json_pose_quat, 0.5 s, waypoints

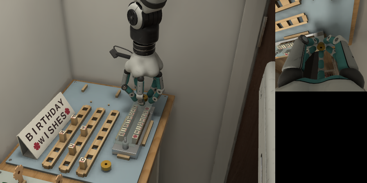R 450 -276 62, 0 0 -100, -91 -41 0, 32, tips 0 -24 147, 23 -7 147, 14 19 147, -14 20 147, -23 -7 146. Base. Camera 234 445 597, 25 -78 -57, -95 -31 0
{"arm": {"position": [0.450, -0.276, 0.062], "rotation": [0.001, -0.840, 0.543, 0.001], "gripper": 0.032, "thumb": [0.000, -0.024, 0.147], "index": [0.023, -0.007, 0.147], "middle": [0.014, 0.019, 0.147], "ring": [-0.014, 0.020, 0.147], "little": [-0.023, -0.007, 0.146]}, "base": [0.000, 0.000, 0.000]}

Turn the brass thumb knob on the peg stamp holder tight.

{"arm": {"rotation": [0.001, -0.999, 0.053, 0.002], "gripper": 0.033, "thumb": [0.000, -0.025, 0.147], "index": [0.023, -0.008, 0.146]}, "base": [0.000, 0.000, 0.001]}
